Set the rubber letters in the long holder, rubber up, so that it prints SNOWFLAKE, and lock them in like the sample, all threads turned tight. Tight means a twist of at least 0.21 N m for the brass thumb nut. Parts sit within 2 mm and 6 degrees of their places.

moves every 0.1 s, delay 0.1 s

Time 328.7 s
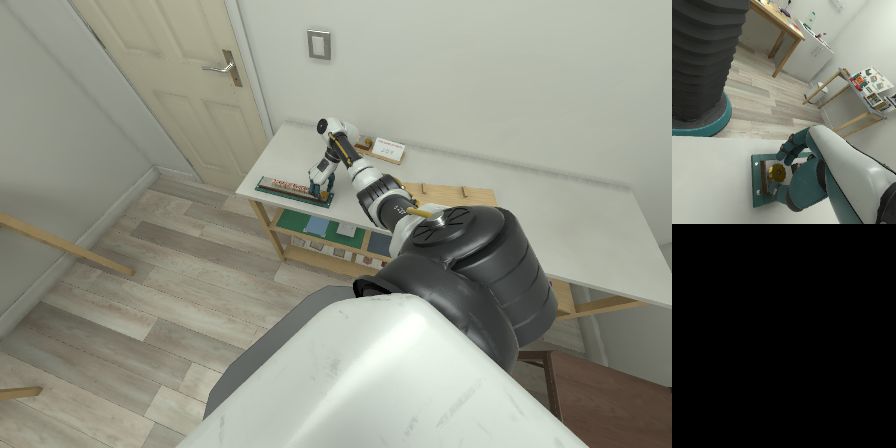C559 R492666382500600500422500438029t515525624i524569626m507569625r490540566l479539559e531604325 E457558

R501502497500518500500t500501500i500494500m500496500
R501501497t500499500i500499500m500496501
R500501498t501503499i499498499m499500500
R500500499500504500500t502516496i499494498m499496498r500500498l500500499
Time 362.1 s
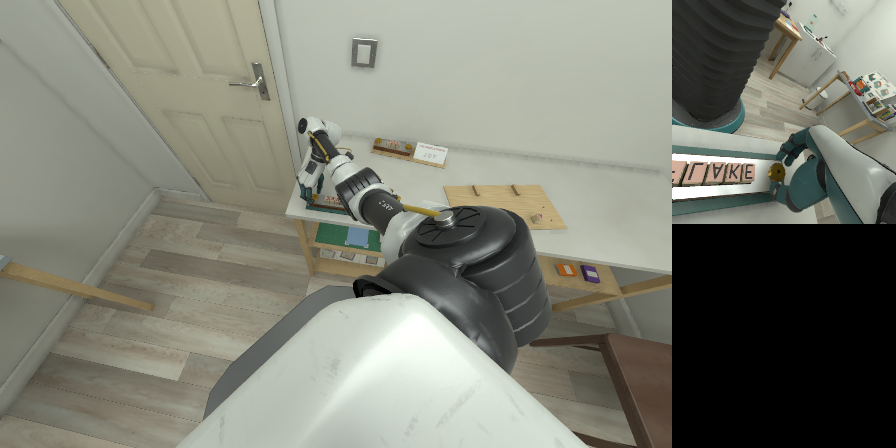C559 R484665378500600500439500421030t515524624i524569625m506569625r490540566l479539559e518600326 E457558

hold
hold
R500501498t500505500i500495500m500496500
R499503498500501500500
R499503498500506500500t500505500i500495500m500496500
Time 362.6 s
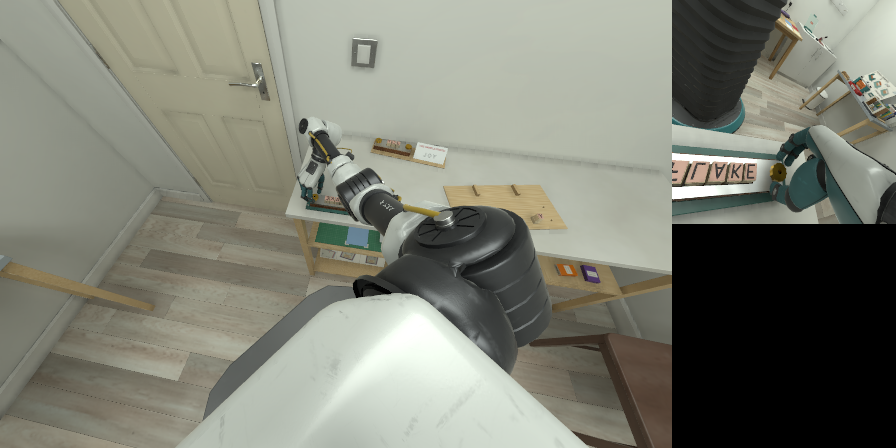C559 R485665378500600500439500421028t515525624i524568625m506568625r490540566l479539559e519600326 E457558

R500500499500513500500i500499500m500499500
R501499499501526500500t501509498i499497499m500497499r500500498l500500498
R501499499501537500500t502515496i499494498m500494498r500500497
R501499498500545500500t502514495i499492497m500494497r500500497l501500497
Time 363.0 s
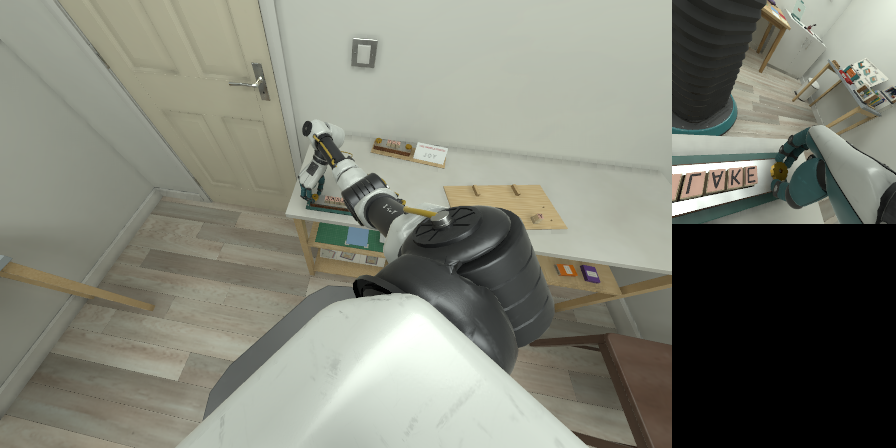C559 R485666378501600500422501437021t515529624i524566625m506565625r490540565l479539558e529608321 E457558

R500498498500551501500t502515495i498491497m500492497r500500497
R500498498500555501500t502514496i498491498r500500497l501501498
R500498498501556501500r500500497l500501498
R500498499501554501500r500500497l500500498
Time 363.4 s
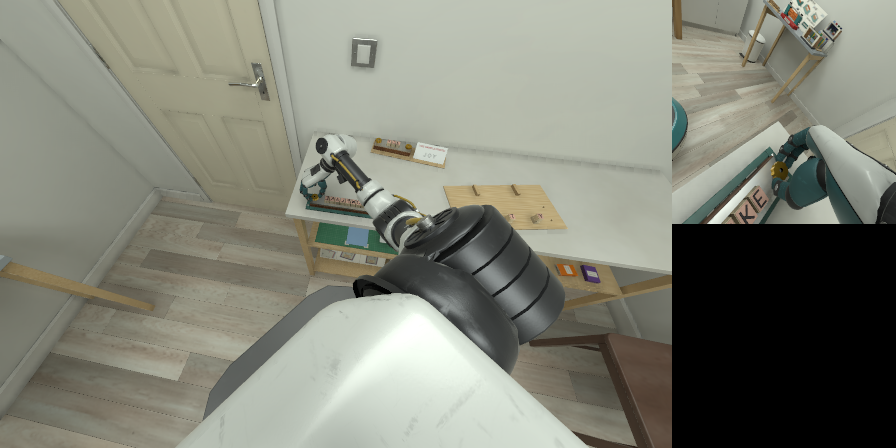C559 R484666378501600500400501491020t514530624i524565625m506565625r490540562l479540556e543615312 E457558

R499498499501554500500r500500497l500500498
R499498499501554500500
R500498499501556500500r500501498l500501498
R500498499501555500500
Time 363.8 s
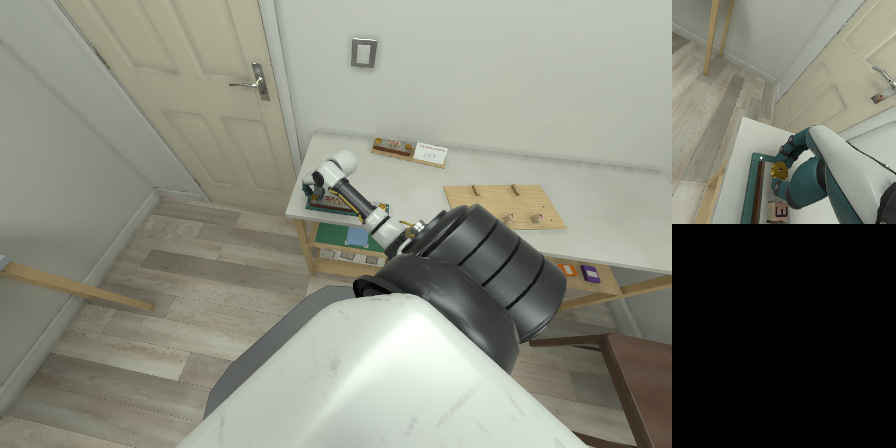C559 R484666378500600499420501560020t514530624i524565625m506564625r491540558l479540553e547623298 E457558

R500498500500558499500
R500499500500560499500t502514497m500493498r499501499l500501499
R500499500500561498500
R500499499501563498500t502514496i499492498m500495498r499501499
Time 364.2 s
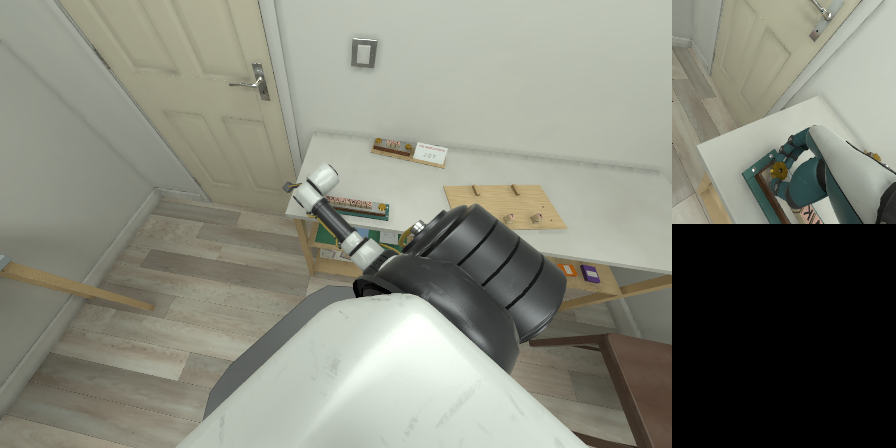C559 R484666378499600499483501598020t515529624i524565625m506564625r490541557l478541552e533628288 E457558

R500499499500562498500t501512496i499494498m500496498r500502499
R500499499500562499500t501509497i499495499m500497499
R500499500500562499500t501510497
R500498499500563499500t501513497i499494499m500496499
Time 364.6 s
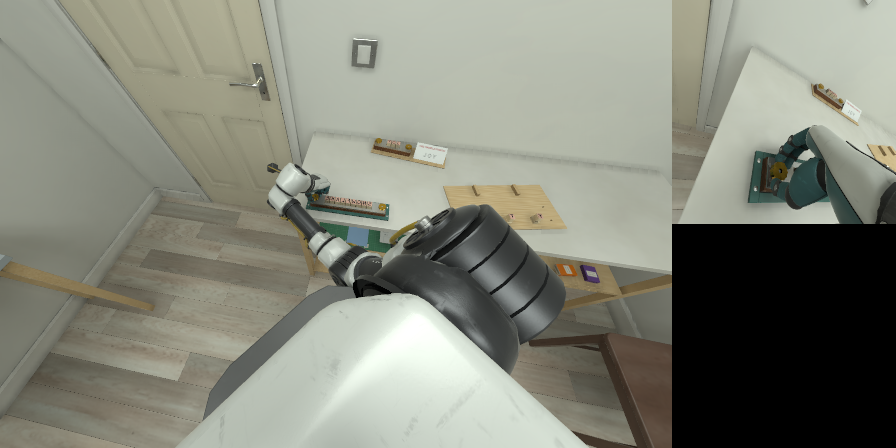C559 R485667378499600499561501579020t515528624i524564625m506564625r490543556l478542551e514624291 E457558

R500498499500560499500t501515496i499494498
R500498499500555500500t502515496
R501499499500551500500t502513497
R501498498500536500500
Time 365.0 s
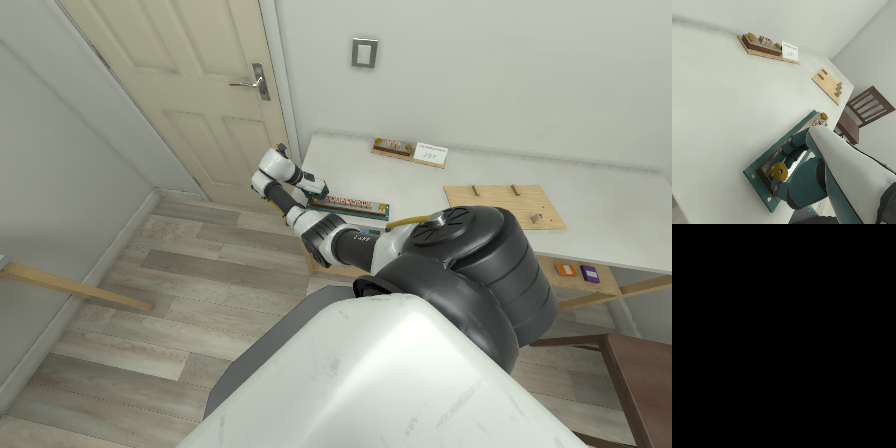C559 R485666378500600500599500511020t514529624i524564625m506564625r490543556l478542551e499611305 E457558

R501498498500518500500t503513497
Ri499495499
Rt503513497
R501499499499500501500
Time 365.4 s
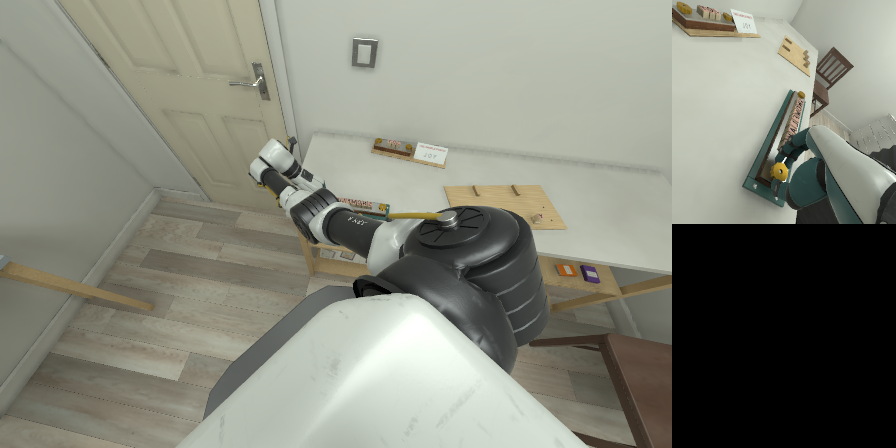C559 R485666378501600500598499479020t514528624i524564625m506564625r490543556l478542551e495602312 E457558

R501499499t503512497m500497498
Rt502511498i499496499m500497499
R501498499500498501500t502507498i499497499m500498499
R501496499500491501500t500502500i500499500m500499500
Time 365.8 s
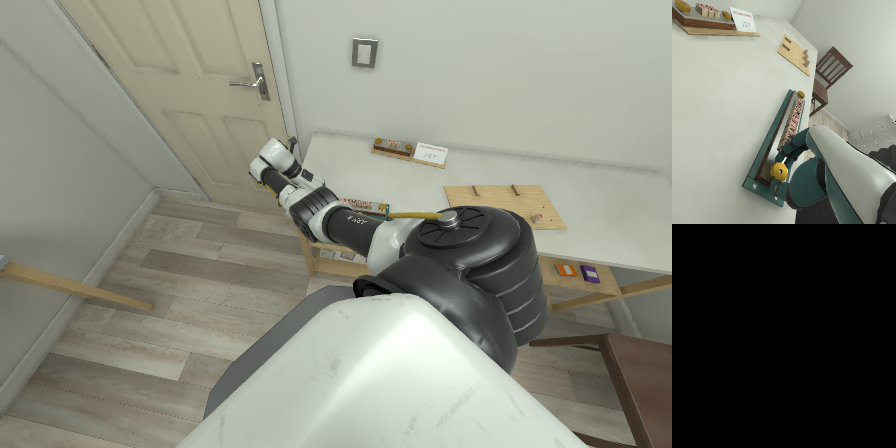C559 R485666378501600500598499478020t515528625i524564625m506564625r490543556l478542551e495601313 E457558

R501495499501481500500t500499500i500501500m500501500
R500493499501465500500t500497500i500504500m500504500
R500493498500452500500t500497499i500505500m500505500
R500495498500443500500
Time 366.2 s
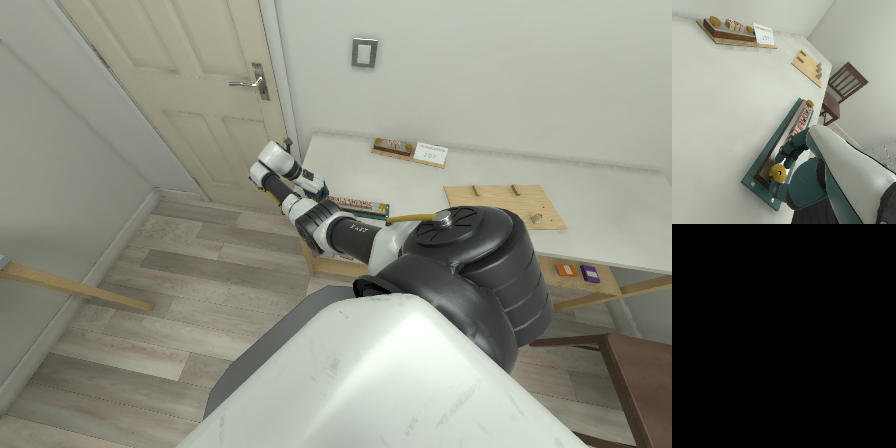C559 R485665378500600500600500502025t515525625i524565625m506565625r490543556l478542551e498609307 E457558

R500497499500439500500t500499500i500502500m500502500r500498504l501498502
R500499499500437500500i500501500l501497503
R500498499500437500500r500498507l500498505
R500498499501438501500t500501500
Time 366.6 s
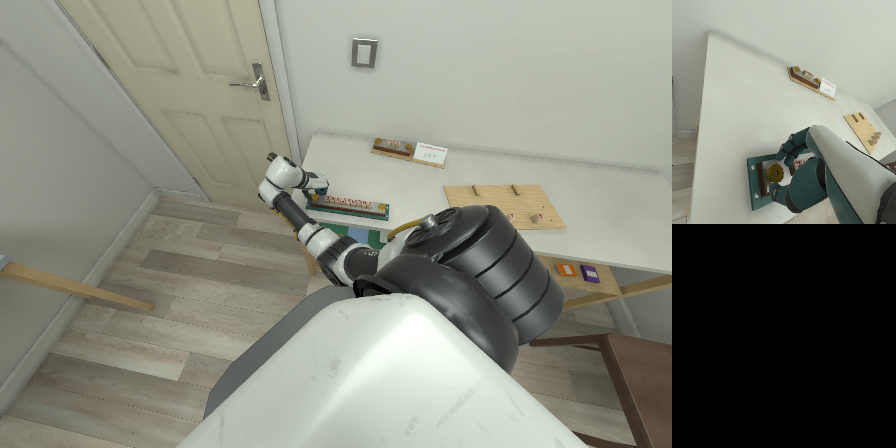C559 R485664378501600499562500579031t515523624i524569625m506569625r490541560l479539554e515625290 E457558

R500498500501438501500r500500504l500499503
R499499499501437501500r500500502l501500502
R499498499500438501500r500500502l501500502
R499498499500440501500
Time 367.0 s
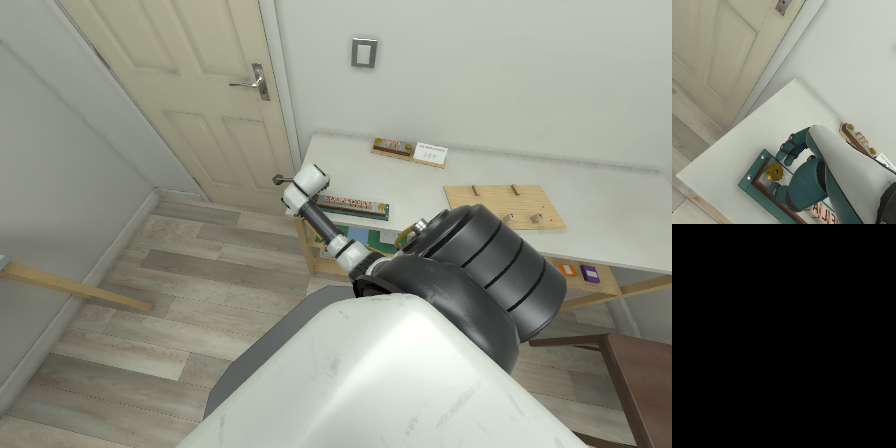C559 R485664378501600500493500600030t515524624i524569625m506569625r490540564l479538557e530628287 E457558

R499498500500442501500r500500501l500500501
R498498500499445502500l500500501
R498498500499445502500
R499497500499446501500
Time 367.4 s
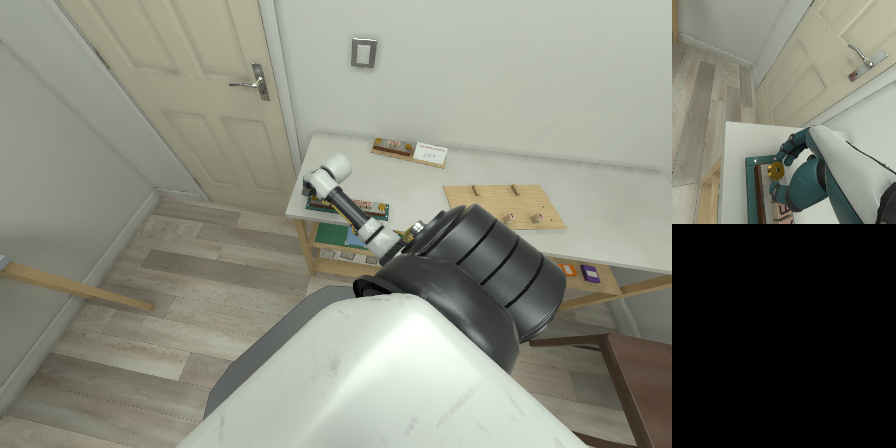C559 R484664378502600500419501559030t515524624i524569625m506569625r490540566l479539559e548622300 E457558

R499498499499446501500
R499497499499446501500
R499498499498446501500
R499497500498445501500
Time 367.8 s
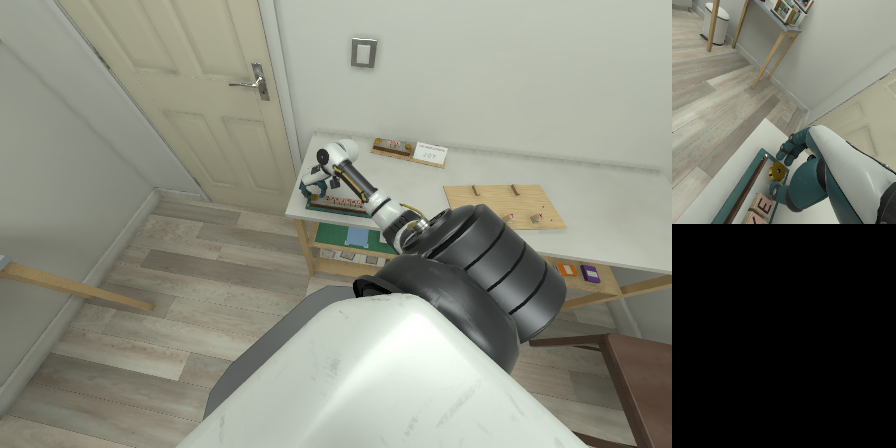C559 R484665378501600501400501500030t515524624i524569625m506569625r490540566l479539559e546616310 E457558

R498498499498450501500
R498498498499454500500
R499499497499460500500
R498497497499473500500
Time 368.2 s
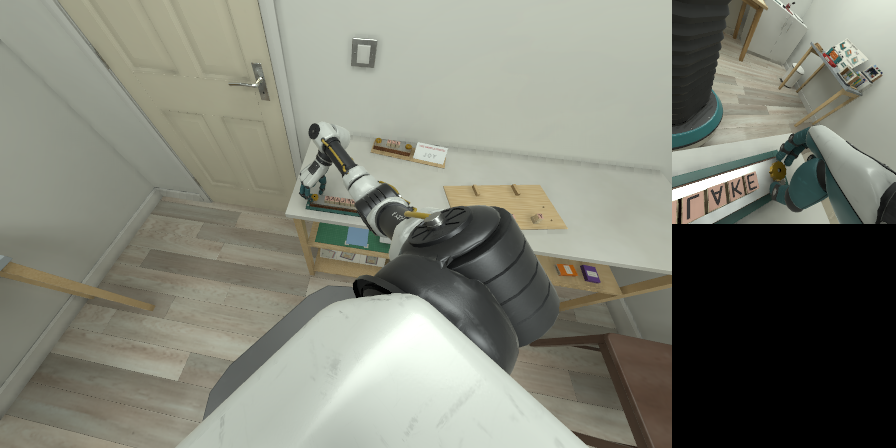C559 R485665378500600501422501437030t515524624i524569625m506569625r490540566l479539559e527606322 E457558

R499497497
hold
hold
hold
